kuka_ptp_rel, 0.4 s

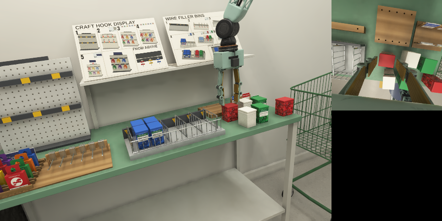R joints -31 42 106 0 31 31, 672 392 116, 0 0 -100, 0 -100 0, 76. Torso joints 151. Base. Camera -180 981 425, 91 -26 -32, -31 -94 -12

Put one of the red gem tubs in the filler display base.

PTP_REL {A1 0.00, A2 1.48, A3 0.17, A4 0.00, A5 -1.64, A6 0.00}
